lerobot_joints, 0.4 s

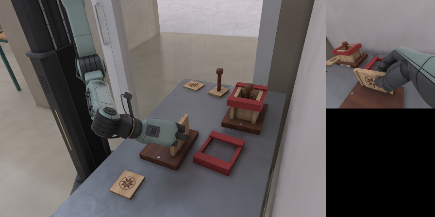R joints 44 21 69 59 -86 -32, 589 -188 108, 5 71 -70, 100 0 8, 8, tips 19 42 148, 30 70 149, 6 68 149, -14 52 67. Torso joints 752. Base. Camera 878 -772 635, -41 73 -54, 89 44 -9
{"j1.pos": 44.1, "j2.pos": 21.3, "j3.pos": 68.9, "j4.pos": 59.0, "j5.pos": -86.5, "j6.pos": -31.9, "grip.pos": 7, "thumb_x.pos": 19.2, "thumb_y.pos": 41.7, "thumb_z.pos": 148.0, "index_x.pos": 29.8, "index_y.pos": 69.7, "index_z.pos": 149.5, "middle_x.pos": 6.3, "middle_y.pos": 68.1, "middle_z.pos": 149.3, "ring_x.pos": -13.6, "ring_y.pos": 51.8, "ring_z.pos": 67.0, "t1.pos": 751.7, "forward.pos": 0.0, "left.pos": 0.0, "turn_left.pos": 0.0}

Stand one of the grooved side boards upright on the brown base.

{"j1.pos": 43.3, "j2.pos": 20.6, "j3.pos": 67.8, "j4.pos": 58.3, "j5.pos": -84.7, "j6.pos": -33.4, "grip.pos": 0, "thumb_x.pos": 23.4, "thumb_y.pos": 70.9, "thumb_z.pos": 135.9, "index_x.pos": 28.2, "index_y.pos": 56.5, "index_z.pos": 144.4, "middle_x.pos": 6.9, "middle_y.pos": 53.2, "middle_z.pos": 142.0, "ring_x.pos": -13.6, "ring_y.pos": 51.9, "ring_z.pos": 66.9, "t1.pos": 751.0, "forward.pos": 0.0, "left.pos": 0.0, "turn_left.pos": 0.0}
